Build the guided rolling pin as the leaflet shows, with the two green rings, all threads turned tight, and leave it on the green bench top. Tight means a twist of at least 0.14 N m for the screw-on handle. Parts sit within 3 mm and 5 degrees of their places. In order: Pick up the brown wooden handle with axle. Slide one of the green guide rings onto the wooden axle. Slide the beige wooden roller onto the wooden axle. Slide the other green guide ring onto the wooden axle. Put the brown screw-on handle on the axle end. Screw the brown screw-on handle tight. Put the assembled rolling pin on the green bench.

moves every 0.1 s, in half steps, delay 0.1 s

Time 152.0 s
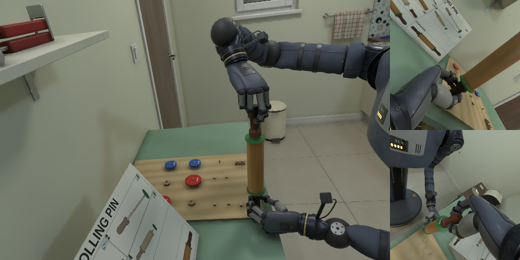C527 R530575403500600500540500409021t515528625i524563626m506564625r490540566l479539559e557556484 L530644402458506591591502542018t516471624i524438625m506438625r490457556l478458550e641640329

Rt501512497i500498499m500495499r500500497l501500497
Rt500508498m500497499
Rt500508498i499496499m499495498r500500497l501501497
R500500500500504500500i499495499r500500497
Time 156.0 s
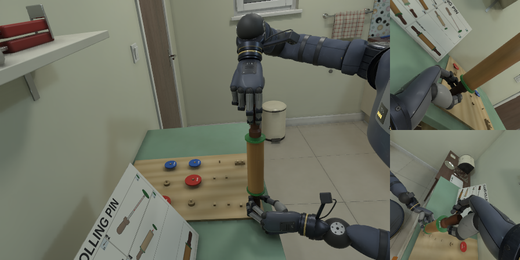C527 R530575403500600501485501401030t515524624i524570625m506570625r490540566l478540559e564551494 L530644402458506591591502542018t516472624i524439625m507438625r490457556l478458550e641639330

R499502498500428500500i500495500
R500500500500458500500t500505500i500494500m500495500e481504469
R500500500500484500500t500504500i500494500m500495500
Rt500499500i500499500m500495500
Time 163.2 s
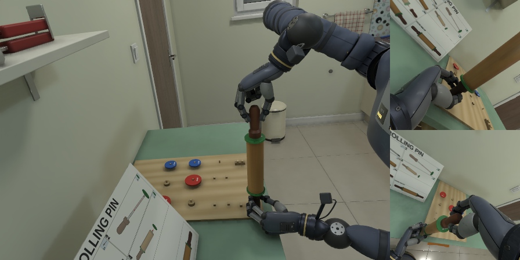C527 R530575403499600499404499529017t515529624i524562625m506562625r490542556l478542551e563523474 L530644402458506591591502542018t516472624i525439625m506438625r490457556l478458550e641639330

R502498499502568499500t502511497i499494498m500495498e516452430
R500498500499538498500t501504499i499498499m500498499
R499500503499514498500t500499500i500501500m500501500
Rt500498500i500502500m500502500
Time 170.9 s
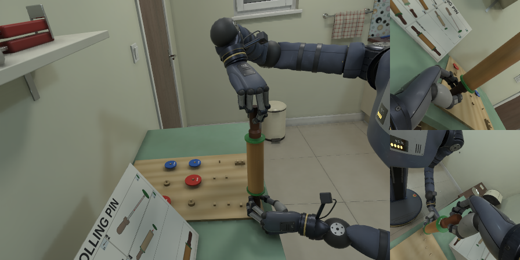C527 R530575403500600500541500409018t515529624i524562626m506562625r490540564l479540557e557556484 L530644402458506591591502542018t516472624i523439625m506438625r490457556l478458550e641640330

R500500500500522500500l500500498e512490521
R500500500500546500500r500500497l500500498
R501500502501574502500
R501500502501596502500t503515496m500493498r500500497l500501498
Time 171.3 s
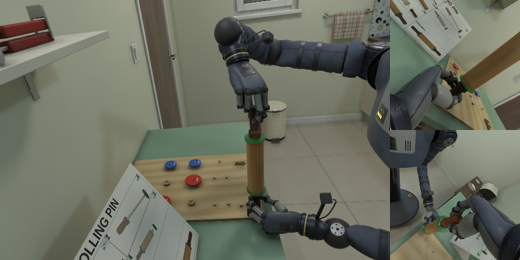C527 R530575403500600500524500403017t514529624i524561626m506562625r491540561l479540555e559554488 L530644402458505591591502542018t516472624i523439625m506439625r490457556l478458550e641639330

R500500500498602501500e544446547
R499500498498600501500
R500500500500596500500t504515496r499501499l500501498e527432509
R499500498500596500500
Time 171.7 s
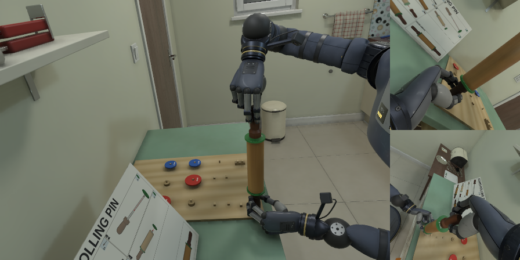C527 R530575403499600501454501411017t514529624i524561625m506562625r491540558l479541553e567544497 L530644402458506591591502542018t516472624i523439625m506438625r490457556l478458550e642639331

R497500499498598501500
R499500498498602501500r500501499e495432448
R499500498500606500500
R499500498500608500500e482432408
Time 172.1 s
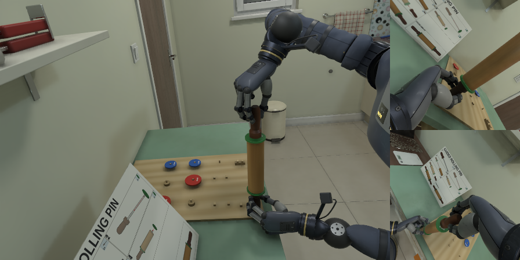C527 R530575403500600500406500465018t515529624i524561626m506561625r490541557l478541551e569530491 L530644402458506591591502542018t516472624i523439625m506438625r490457556l478458550e641639330

R497500499500610500500r500502499e486432396
R500500500502612499500
R502500499502606499500e489460395
R499500498502584499500e503460413
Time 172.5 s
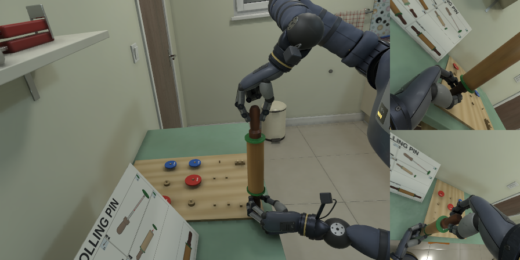C527 R530575403499600500406499535018t515529624i524561626m506562625r490542556l478542551e566517471 L530644402458505591591502542018t516472624i523439625m506438625r490457556l478458550e641639330

R499498498502558499500t503510497i499494498m500496498
R502498499499530498500t501502500i500499500m500499500
R500500500499510498500t500499500i500501500m500501500
Rt500498500i500503500m500502500
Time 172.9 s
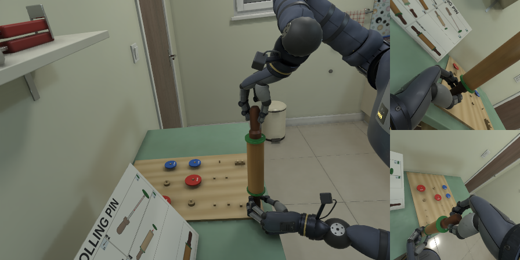C527 R530575403499600500439499580019t515528624i524562626m507562625r490543556l478542551e566512459 L530644402458505591591502542018t516472624i523439625m506438625r490457556l478458550e641639330

R500500500500492500500t500497500i500504500m500504500
R500500500500472500500t500495500i500507500m500507500r500499501l500500501e508496521
R500500500500448500500t500497500r500498504l500499503
R501500502500418500500t501499500r500499503
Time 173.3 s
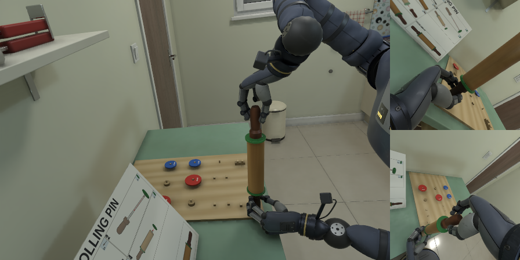C527 R530575403499600500433499574027t514524624i524566626m507566626r490543556l478542551e567512460 L530644402458505591591502542018t516472624i523439625m506438625r490457556l478458550e641639330

R499500503499398498500r500499506l501498505e515526595
R499500503499390498500r500499505l500500503
R500500500500390500500t500501500r500500504l500500503
R500502500500392500500r500500502l500500502e516562592
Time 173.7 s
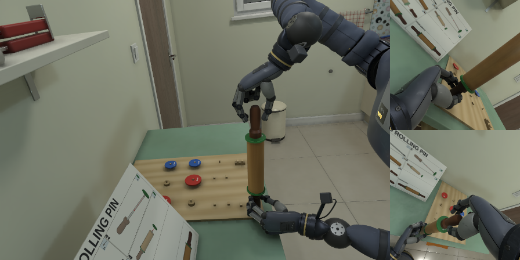C527 R530575403500600500401500513032t515523624i524570626m507570626r490541563l479540556e569517479 L530644402458506591591502542018t515472624i523439625m506438625r490457556l478458550e641639330

R498500501500396500500r500500502
R498500501498402501500l500500501
R498500501497406499500l500500501
R497500499499404498500r500500501e477588518
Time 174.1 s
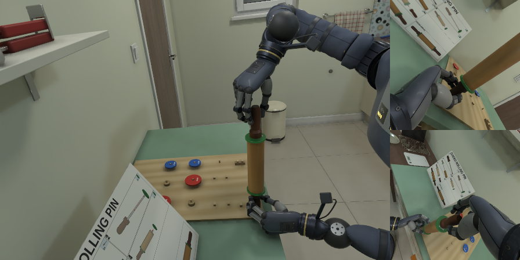C527 R530575403499600501420500440031t515524624i524570626m507570626r490541565l478540558e571531495 L530644402458506591591502542018t515472624i523439625m506438625r490457556l478458550e641639330

R497500499499402498500e458604492
R497502499499398498500
R498502501500392500500l501499501
R500502500500402500500t500505500i499493500m500494500
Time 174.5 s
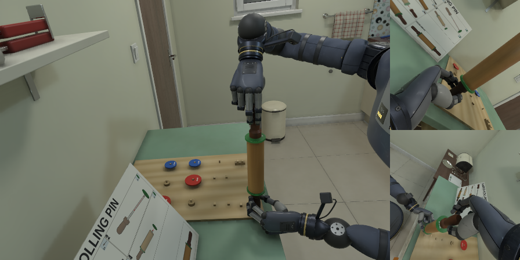C527 R530575403500600501481501402031t515524624i524570626m507570626r490541566l478540559e565550495 L530644402458506591591502542018t516472624i523439625m506439625r490457556l478458550e641639330

R499502498500424500500
R499500498500450500500t500505500i500493500m500494500
Rt500505500i500493500m500494500
R501500502502496499500t500499500i500498500m500494500
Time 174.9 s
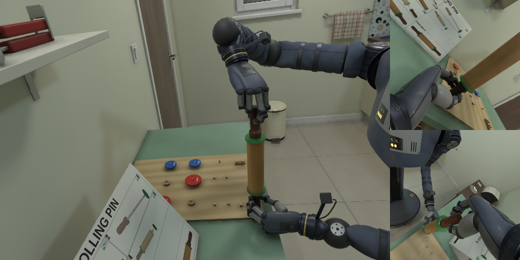C527 R530575403499600500539500408021t515528625i524564626m507564626r490541566l479539560e557556485 L530644402458505591591502542018t516472624i523439625m506439625r490457556l478458550e641639330

Rt500503499i499496499m500498499
Rt500510497i499495498m500498498r500500498l500500499
R497500499500500500500t501516496i499493498m499497498r500500497l500500497
Rm499495498l501500497
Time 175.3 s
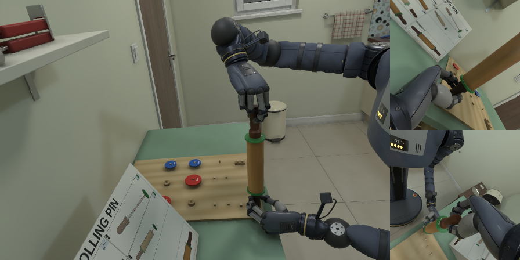C527 R530575403500600501540501408019t515527625i524562626m507562625r490541566l479539560e557555484 L530644402458506591591502542018t515472624i523439625m506439625r490457556l478458550e641639330

Ri499492497r500500497
R500500500t501514496m500494497r500500497l501501497
R500500500500512500500i499491497
R500500500500534500500t501515496m500494498r500500497l500500498
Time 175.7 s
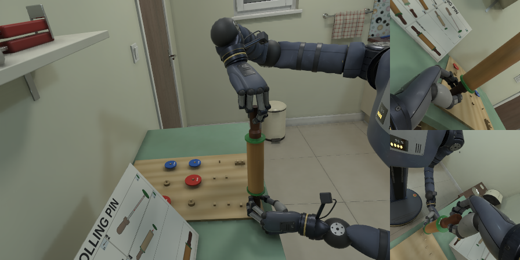C527 R530575403500600500539501408018t515529624i524562626m506562625r491540561l480539555e557556484 L530644402458505591591502542018t516472624i523439625m506439625r490457556l478458550e641639330

R498500501500564500500l500500498e527482543
R499500503500590500500r499500497l500500498
R501500502501602502500t503515496l500501498e544456554
R502500499499600503500e542436537 Lt497483495i500508498
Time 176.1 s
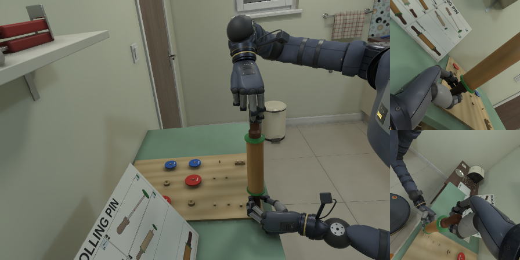C527 R530575403500600501487501401017t514529624i525561626m506562625r490540558l479540553e562552493 L530644402458506591591502542018t515472624i523439625m506438625r490457556l478458550e641639330

R499500498498596501500t504515496r500501499l500501499
R499500498498596501500
R499500498498598501500e510430477
R500500500500600500500r500501499l500501499
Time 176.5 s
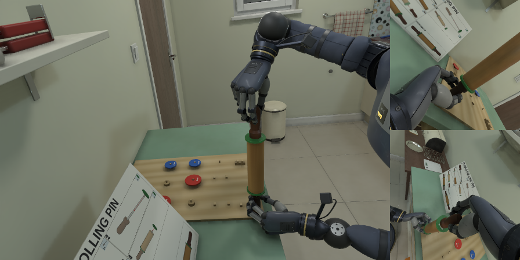C527 R530575403500600501424500435017t514529624i525561626m506562625r490541557l478541552e569539497 L530644402458506591591502542018t516472624i525439626m506438625r490457556l478458550e641639330

R499500498500604500500
R499500498500608500500
R497500499500610500500t504516495i497491497r500502499e485428401
R497500499500612500500
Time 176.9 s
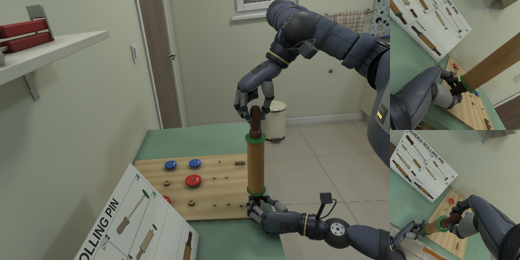C527 R530575403500600500400500497017t514529624i525561626m506562625r490542556l478542551e567525484 L530644402458506591591502542018t516472624i525439626m506438625r490457556l478458550e641640330

R499498498502610499500e486456392
R501498497502592499500e493470409
R500500500502570499500t504513497i499492498e505468429
R501498502502542499500t502505499i500497499m500498499
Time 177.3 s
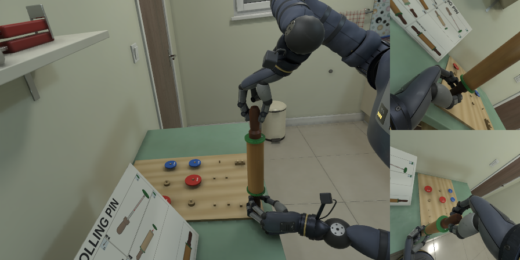C527 R530575403499600500430499572017t514529624i524562626m506562625r490543556l478542551e565514464 L530644402458505591591502542018t516472624i525439626m506438625r490457556l478458550e641639330

R501498502500516500500t500499500i500501500m500501500
Rt499498500i499502500m500502500
Rt500497500i499503500m500503500
R499500498499482498500t500496500i500504500m500504500e506496510
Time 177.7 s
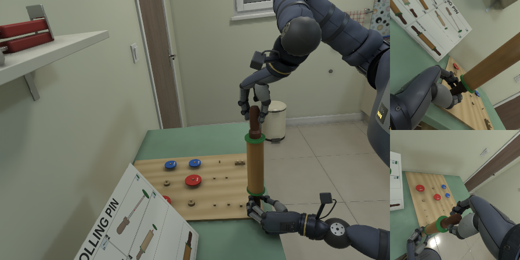C527 R530575403499600500440499580022t514527624i524564626m506564626r490543556l478542551e566512458 L530644402458506591591502542018t516472624i525439626m506438625r490457556l478458550e641639330

R499500498501458497500t501496500i500506500m500506500r500498504l500499503
R501500502502428499500t501498500r500499503
R501502502500404500500r500498507l501498506
R501502502497392499500t500501500r500499504l500499504e517534605
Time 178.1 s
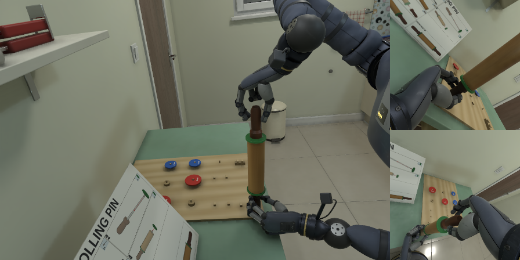C527 R530575403500600501413499550031t515523624i523570626m506570626r490542559l478541553e568512465 L530644402458505591591502542018t516472624i525439626m506438625r490457556l478458550e641639330

R501500502499390498500r500500504l500500503
R500500500500392500500r500500502l500500502
R499500498498394501500r500500502
R498500501497398499500e511568568
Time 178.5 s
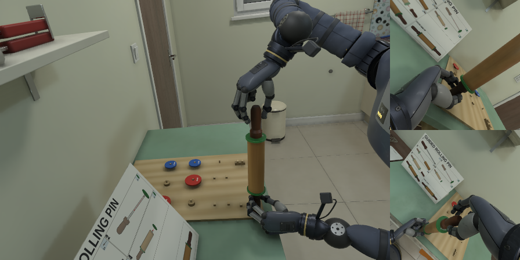C527 R530575403500600501402500481031t515524624i523570626m506570626r490541564l478540557e570522487 L530644402458506591591502542018t515472624i525439626m506438625r490457556l478458550e641639330

R498500501499404498500r500499502l501500501
R497500499500406500500e484578525
R497500499499402498500e464606507
R498502501499400498500e449622479
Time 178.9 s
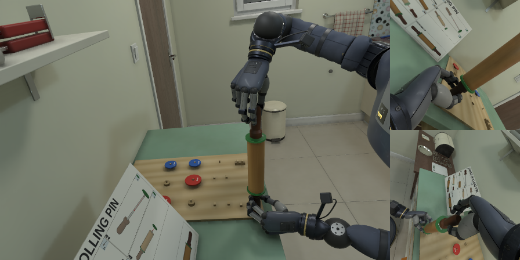C527 R530575403499600502448501415031t515524624i523570626m506570626r490540566l479540559e570537497 L530644402458506591591502542018t515472624i525439626m506438625r490457556l478458550e641639330

R498502501499394498500l500499501
R498502501499396498500
R499500498499414498500
R501500497500438500500
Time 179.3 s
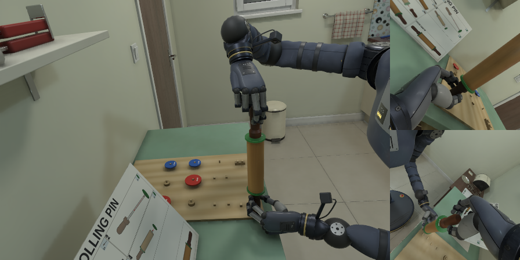C527 R530575403500600500513500401031t515524624i523570626m506570626r490540566l479539560e560556490 L530644402458506591591502542018t516472624i525439626m506438625r490457556l478458550e641639330

R499500498500468500500
Lt498483495i498509497
hold
hold
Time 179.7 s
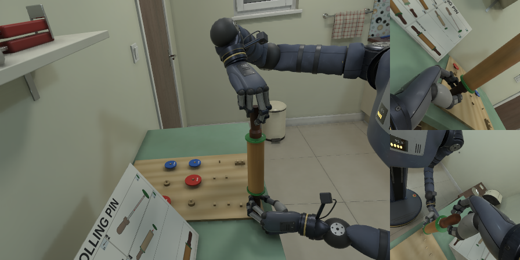C527 R530575403500600500540500408031t515524624i523570626m506570626r490540566l479539560e557558483 L530644402458506591591502542018t516472624i525439626m506438625r490457556l478458550e641639330

R500500500
hold
hold
R503500501t500505500i500493500m500494500 Lt499480494i498510496m499511495
R504500500501500502500 Lt500473490i497513494m499514493
